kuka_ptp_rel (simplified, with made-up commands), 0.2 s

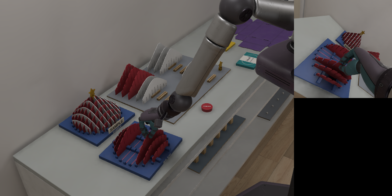R joints -86 70 -10 83 94 -26 -45, 268 556 101, 10 3 -99, 88 47 10, 0, tips 15 40 124, 24 54 126, 7 53 125, -10 41 61, -21 40 55. Torso joints 868. Base. Camera -657 1033 997, 73 -38 -57, -51 -86 -7

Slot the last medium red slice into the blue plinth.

PTP_REL {A1 -0.49, A2 0.34, A3 -0.66, A4 0.39, A5 -1.45, A6 0.26, A7 2.68}
